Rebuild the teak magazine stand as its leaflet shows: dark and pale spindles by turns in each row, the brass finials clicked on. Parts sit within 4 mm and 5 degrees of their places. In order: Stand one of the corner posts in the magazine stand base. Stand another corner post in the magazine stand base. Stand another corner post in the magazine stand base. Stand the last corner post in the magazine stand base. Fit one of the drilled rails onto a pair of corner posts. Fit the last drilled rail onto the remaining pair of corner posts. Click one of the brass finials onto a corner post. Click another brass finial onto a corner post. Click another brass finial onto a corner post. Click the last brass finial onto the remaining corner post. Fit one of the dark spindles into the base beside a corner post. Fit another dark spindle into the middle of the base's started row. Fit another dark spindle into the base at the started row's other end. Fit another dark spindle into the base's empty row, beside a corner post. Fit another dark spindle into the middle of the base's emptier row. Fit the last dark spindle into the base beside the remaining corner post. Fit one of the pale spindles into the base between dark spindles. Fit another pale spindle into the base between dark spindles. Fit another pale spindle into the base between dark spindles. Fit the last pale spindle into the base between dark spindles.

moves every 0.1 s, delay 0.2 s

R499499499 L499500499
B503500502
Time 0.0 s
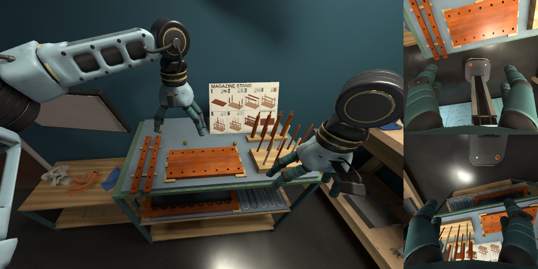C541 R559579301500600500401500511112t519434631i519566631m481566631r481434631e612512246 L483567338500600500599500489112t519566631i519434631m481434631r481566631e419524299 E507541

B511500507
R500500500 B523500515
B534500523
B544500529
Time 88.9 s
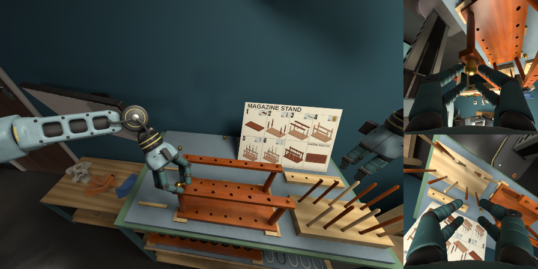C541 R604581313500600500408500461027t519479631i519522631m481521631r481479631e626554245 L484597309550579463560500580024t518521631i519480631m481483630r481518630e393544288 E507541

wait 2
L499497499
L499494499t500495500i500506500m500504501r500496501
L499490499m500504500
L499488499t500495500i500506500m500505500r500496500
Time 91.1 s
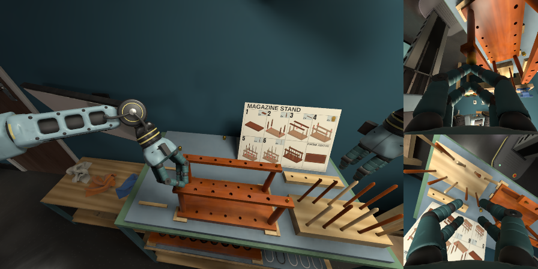C541 R604581314500600501408500461027t519479631i519522631m481521631r481479631e626554247 L484593310550579464559499580000t518507631i519494631m481494631r481506631e392544288 E507541

L499503499t501495498i500508496m500506497r500494497
L499493500t501503499i500499499m500497499r500503499
L499476504t501512500i500488500m500487500r500512500
L499460510t500515500i500484500m500484500r500515500e504485501
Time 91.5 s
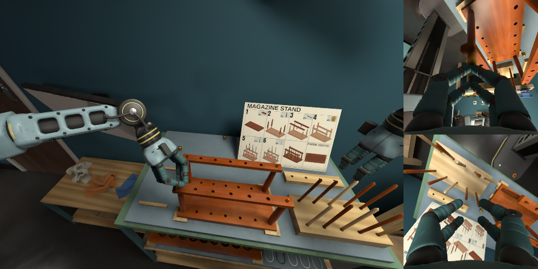C541 R604581314500600500408500461027t519479631i519522631m481521631r481479631e626554246 L484593309549579464560500580000t518507631i519494631m481494631r481507631e393544288 E507541

L496462520500497500500
L495476532500493500500r500508500
L494499543500487500500
L493515550500482500500
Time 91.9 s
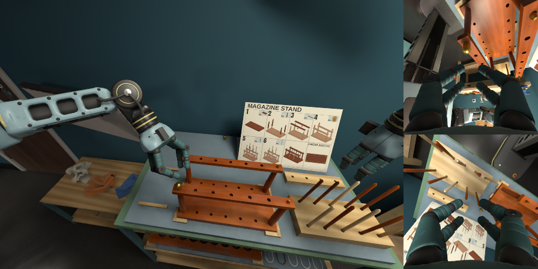C541 R604581313500600501408500461027t519479631i519522631m481521631r481479631e626554246 L483582316550579465557500582026t518522631i519480631m481479631r481520631e394540288 E507541

L493525549500478500500
L493527545501477500500
L493526540501476500500
L493525538501476500500
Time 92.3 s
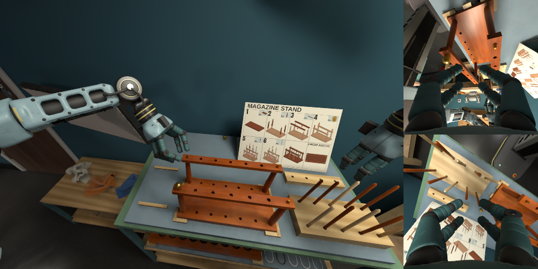C541 R604581313500600500408500461027t519479631i519522631m481521631r481479631e626554245 L481587330556579475540501591028t518522631i519478631m481478631r481522631e396541289 E507541

L494524537501476500500e502503502
L494523537501476500500
L494523536501476500500
L494522535501476500500
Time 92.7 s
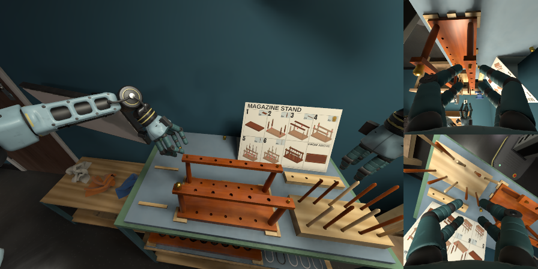C541 R604581313500600500408500461027t519479631i519522631m481521631r481479631e627554245 L479596346561579493511501599028t518522631i519478631m481478631r481522631e397543291 E507541

L494522534501476500500
L494522534501476500500
L494522535501476500500
L494523535501477500500
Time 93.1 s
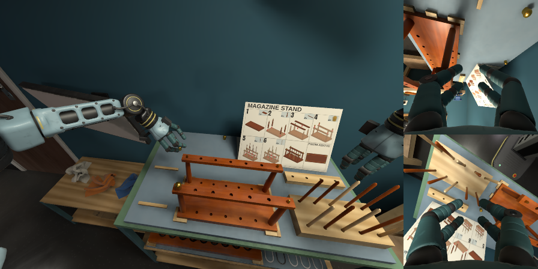C541 R604581313500600500408500461027t519479631i519522631m481521631r481479631e626554245 L477603359561579510483501598028t518522631i519478631m481478631r481522631e398545293 E507541

L494523536501476500500
L494524537501476500500
L493525539501476500500
L493527541501476500500
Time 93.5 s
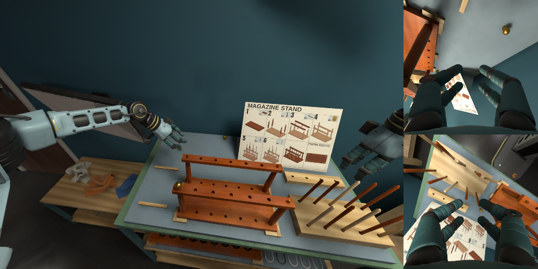C541 R604581313500600500408500461027t519479631i519522631m481521631r481479631e626554245 L475611372556579526457501590028t518522631i519478631m481478631r481522631e402547296 E507541

L492530545501477500500
L492535546501478500500
L493540540501483501500
L495543530501488501500
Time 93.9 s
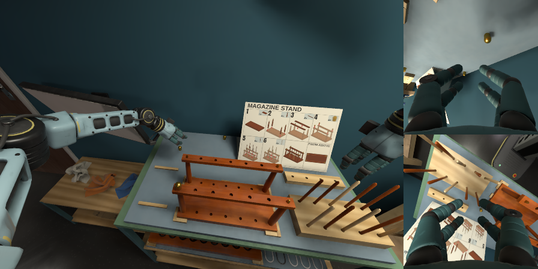C541 R604581313500600500408500461027t519479631i519522631m481521631r481479631e626554245 L472622388547579540434501575028t518522631i519478631m481478631r481522631e412551302 E507541

L496537518
L497528508
L498518502
L499511499
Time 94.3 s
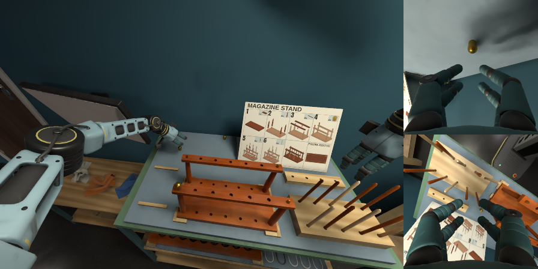C541 R604581313500600500408500461027t519479631i519522631m481521631r481479631e626554245 L470634396542579544427501569028t518522631i519478631m481478631r481522631e420559305 E507541

hold
hold
hold
hold
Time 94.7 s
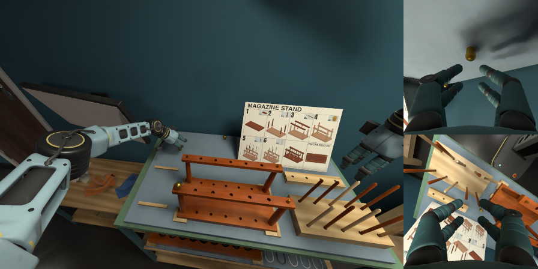C541 R604581313500600500408500461027t519479631i519522631m481521631r481479631e626554245 L470638396542579545427500568028t518522631i519478631m481478631r481522631e422563306 E507541

L499504498
L498510497
L498515496
L498516496t500494500i500506500m500505500r500494500
L499512498t500497500i500503500m500502500r500497500
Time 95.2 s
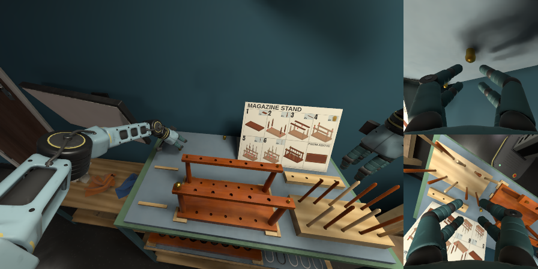C541 R604581313500600500408500461027t519479631i519522631m481521631r481479631e626554245 L470640396542579545427500568028t518522631i519478631m481478631r481522631e422565306 E507541

L499508498t500492497i500513496m500513496r500487496
Lt500495500i500505500m500504500r500495500
Lm500503501
Lt500503501i500498501m500501502r500499502
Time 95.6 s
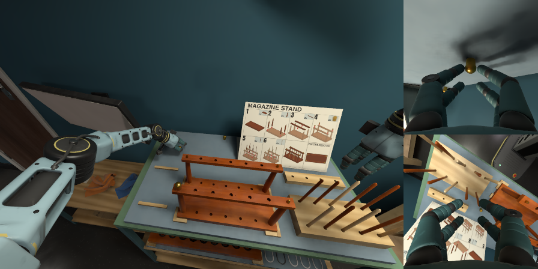C541 R604581313500600500408500461027t519479631i519522631m481521631r481479631e626554245 L470644396542579545427500568019t518518630i519483631m481481630r481518631e423567305 E507541

Li500498500m500502501r500498501
Lt500494498i500508497m500506498r500494498
Lt500485495i500521492m500517492r500483492
Lt500478491i500530485m500526485r500474485
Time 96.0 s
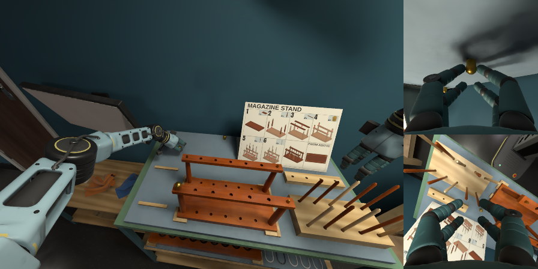C541 R604581313500600500408500461027t519479631i519522631m481521631r481479631e626554245 L470644396542579545427500568020t518519631i519483631m481486631r481513631e423567305 E507541

Lt501479490i500531483m500524485r500477485
Lm500520487r500480487
Li500531483m500520488
Lt500480491
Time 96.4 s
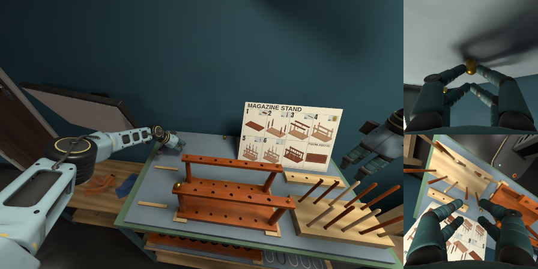C541 R604581313500600500408500461027t519479631i519522631m481521631r481479631e626554245 L470644396542579545427500568013t518515630i519485631m481494627r481504627e423567305 E507541

hold
hold
L500491498
L500480498
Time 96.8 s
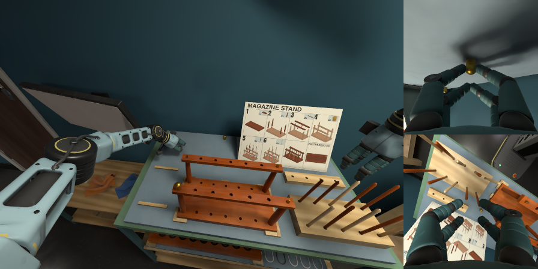C541 R604581313500600500408500461027t519479631i519522631m481521631r481479631e626554245 L470644396542579545427500568013t519515630i519485631m481494627r481504627e423567305 E507541

L501463495
L502449491
Re500500502 L504441483500502500500e478453495
L507440475500505500500e478452491
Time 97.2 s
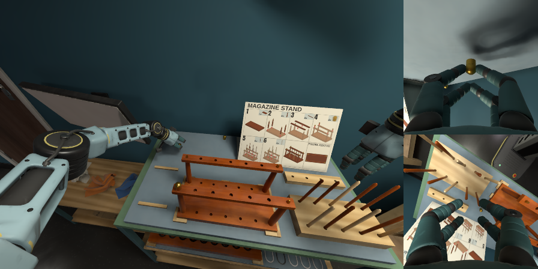C541 R604581313500600500408500461027t519479631i519522631m481521631r481479631e626554245 L470634394542579545427500568013t519515630i519485631m481494627r481504627e419559305 E507541

L510444465500511500500e475461487
L513451459500516499500e473474484
L514458455499521499500e474483483
L515464454499523500500i501532482e478490485
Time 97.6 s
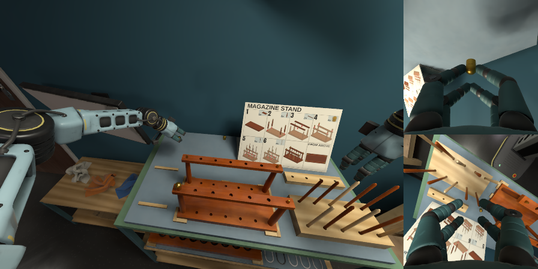C541 R604581313499600500408500461027t519479631i519522631m481521631r481479631e626554245 L473615385546579542434499575013t519515630i519485631m481494627r481504627e410544301 E507541

L515469454499524500500e481493486
L515471454499524500500
L515471454499524500500
L515471454499524500500
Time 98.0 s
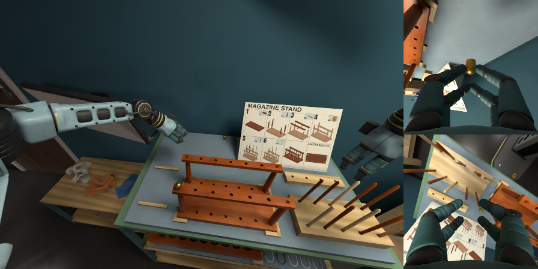C541 R604581313500600500408500461027t519479631i519522631m481521631r481479631e626554245 L479604369555579528455499589013t519515630i519485631m481494627r481504627e403541295 E507541

L515469452500524500500
L515468450500523499500
L515473452499519499500i501532482
L512480459499514500500i501532482
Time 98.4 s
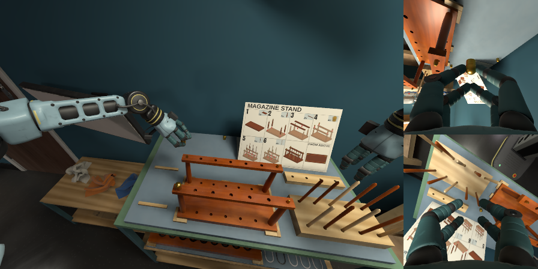C541 R604581313500600500408500461027t519479631i519522631m481521631r481479631e626554245 L485594353560579513481499598013t519515630i519485631m481494627r481504627e398539291 E507541

L509493471499509500500i501532482
L505504482i501532482
L502509491i502532482
L500508496i502532482
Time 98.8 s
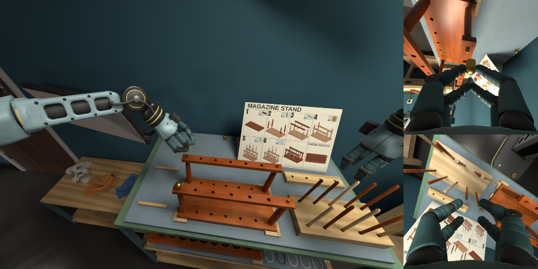C541 R604581313500600500408500461027t519479631i519522631m481521631r481479631e626555246 L488590342561579504494499600013t519515630i519485631m481494627r481504627e396538290 E507541

Li502532482
Li502532482
L500500499i502532482
Li502532482
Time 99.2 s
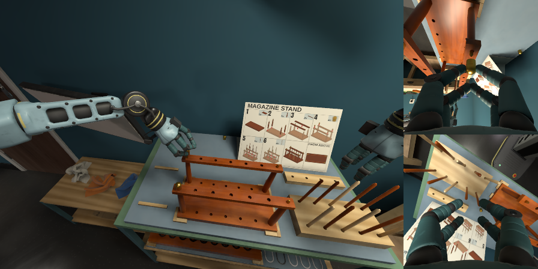C541 R604581313500600500408500461027t519479631i519522631m481521631r481479631e626554245 L489592341561579504494500600013t519515630i519485631m481494627r481504627e396539290 E507541

Li502532482
Li502532482
Li502532482
L499500499i502532482
L498502499i502532482
L498504499i502532482
L498505499i502532482
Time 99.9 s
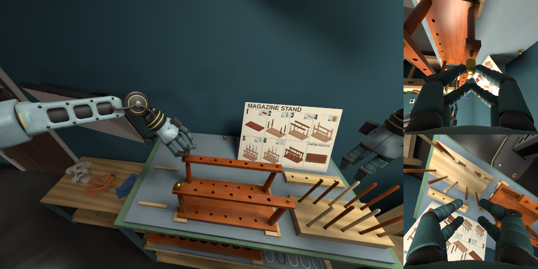C541 R604581313500600500408500461027t519479631i519522631m481521631r481479631e626554245 L489592341561579504494500600013t519515630i519485631m481494627r481504627e396539290 E507541

L499505499i502532482
L499505499i502532482
L500505499t499481492i503532482
L500506499i503532482
